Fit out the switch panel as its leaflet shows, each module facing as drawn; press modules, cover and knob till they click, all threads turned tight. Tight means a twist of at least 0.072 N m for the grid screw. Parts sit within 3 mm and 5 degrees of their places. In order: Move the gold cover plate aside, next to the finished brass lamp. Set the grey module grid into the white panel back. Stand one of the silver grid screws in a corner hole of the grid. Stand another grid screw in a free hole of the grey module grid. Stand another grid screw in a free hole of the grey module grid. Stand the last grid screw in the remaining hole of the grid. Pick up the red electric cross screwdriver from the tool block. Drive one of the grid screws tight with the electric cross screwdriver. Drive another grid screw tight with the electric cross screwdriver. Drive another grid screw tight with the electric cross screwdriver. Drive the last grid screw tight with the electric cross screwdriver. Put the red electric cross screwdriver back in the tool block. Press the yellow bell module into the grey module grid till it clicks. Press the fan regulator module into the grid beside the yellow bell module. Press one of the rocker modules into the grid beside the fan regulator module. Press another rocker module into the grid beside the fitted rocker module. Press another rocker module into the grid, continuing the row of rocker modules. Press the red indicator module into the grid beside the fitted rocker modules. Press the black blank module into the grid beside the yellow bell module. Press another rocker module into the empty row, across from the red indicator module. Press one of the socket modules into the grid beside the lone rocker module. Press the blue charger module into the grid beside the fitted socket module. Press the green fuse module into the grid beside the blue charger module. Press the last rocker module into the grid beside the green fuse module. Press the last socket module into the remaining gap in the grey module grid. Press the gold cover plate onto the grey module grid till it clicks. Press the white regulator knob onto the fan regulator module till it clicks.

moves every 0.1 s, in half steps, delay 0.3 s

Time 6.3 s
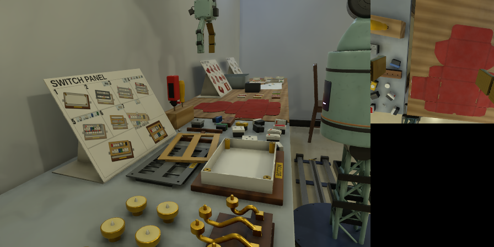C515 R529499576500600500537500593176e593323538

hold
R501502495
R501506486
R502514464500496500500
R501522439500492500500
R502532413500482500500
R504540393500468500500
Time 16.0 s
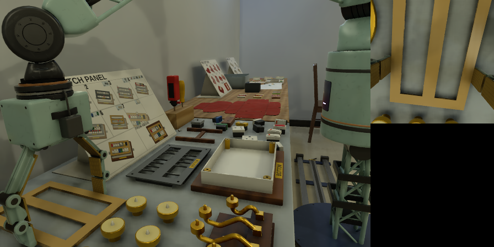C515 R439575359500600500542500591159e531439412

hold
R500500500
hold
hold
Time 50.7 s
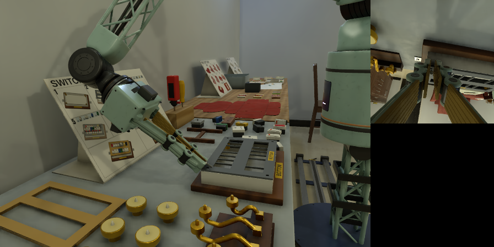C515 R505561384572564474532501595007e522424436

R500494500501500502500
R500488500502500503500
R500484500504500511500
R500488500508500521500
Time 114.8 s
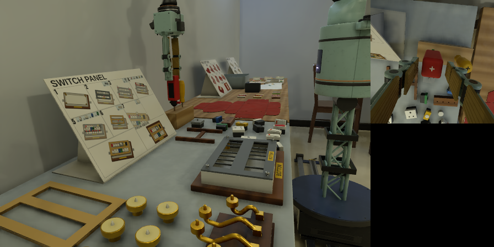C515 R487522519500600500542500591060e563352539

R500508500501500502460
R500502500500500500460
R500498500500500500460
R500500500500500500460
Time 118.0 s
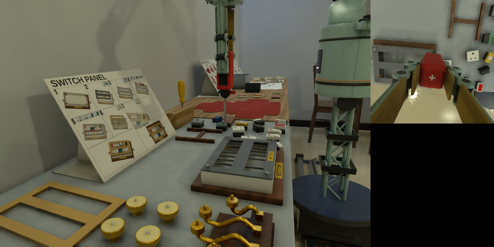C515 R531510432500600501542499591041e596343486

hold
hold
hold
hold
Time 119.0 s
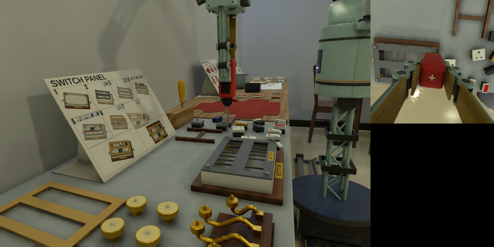C515 R531514431501600499542500591041e595346485

R500510500
R500508500
hold
hold
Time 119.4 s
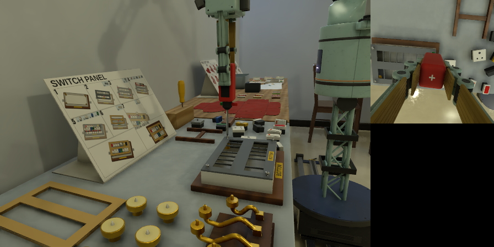C515 R531517431501600499542500591041e594348485

hold
R500510500
hold
hold
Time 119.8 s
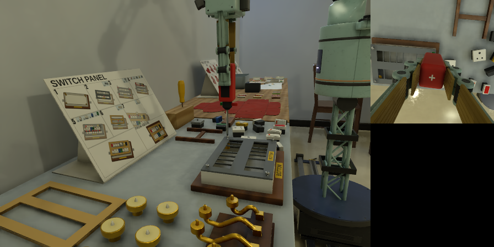C515 R531517431501600499542500591041e594348485

hold
hold
hold
hold
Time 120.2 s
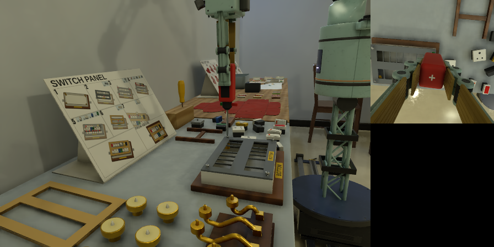C515 R531517431501600500542500591041e594348485

hold
hold
hold
hold
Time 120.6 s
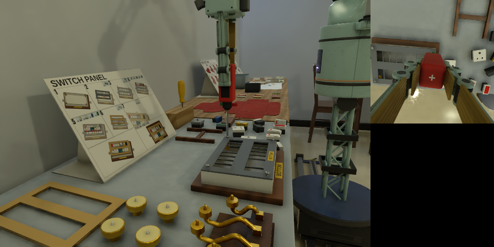C515 R531517431501600500542500591041e594348485

hold
R500510500
hold
hold
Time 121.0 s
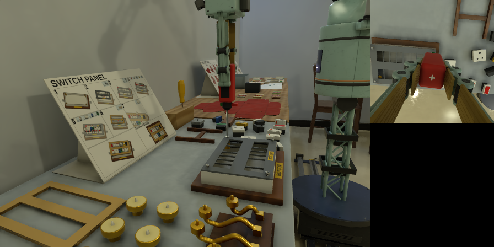C515 R531517431501600500542500591041e594348485

hold
hold
hold
hold
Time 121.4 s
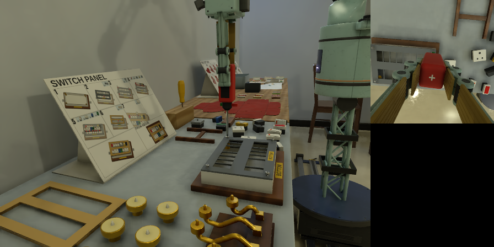C515 R531517431501600500542500591041e594348485

hold
hold
hold
hold
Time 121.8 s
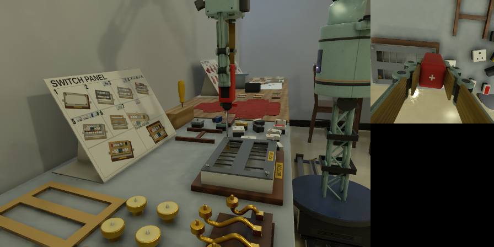C515 R531517431501600500542500591041e594349485

R501510502
hold
hold
hold
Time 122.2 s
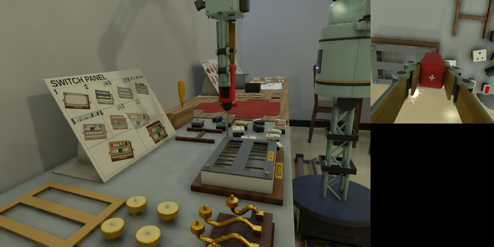C515 R531517431501600500542500591041e594349484

hold
hold
hold
hold
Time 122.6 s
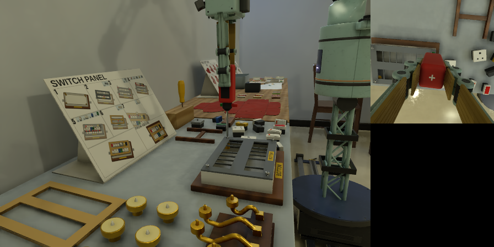C515 R531518431501600499542500591041e594348485

hold
R500510500
hold
hold
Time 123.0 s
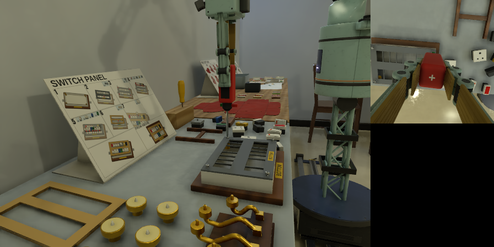C515 R531518431501600499542500591041e594348485

hold
hold
hold
hold
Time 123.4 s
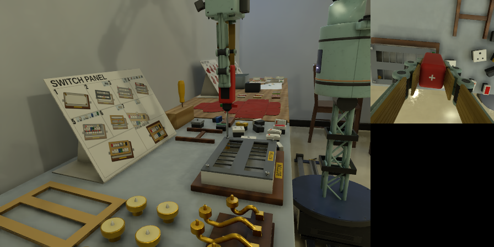C515 R531518431501600499542500591041e593349484

hold
R500510500
hold
hold
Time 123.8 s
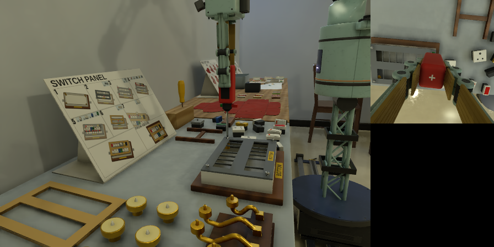C515 R531518431501600499541500591041e593349485

hold
hold
R502498499
R505484497
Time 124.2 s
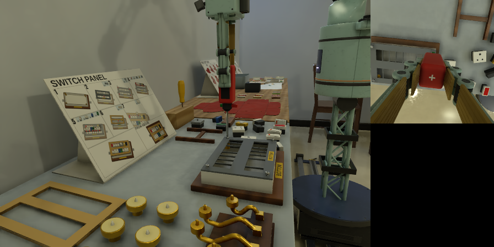C515 R531518431501600499540500592041e593349485

R524464490
R551446480
R587438463
R608454455
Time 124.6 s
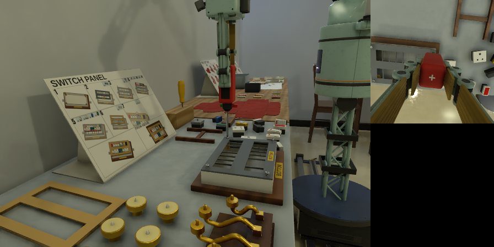C515 R531518431501600500540500592041e594348484

R605500457
R594506463
R565506476
R535518484
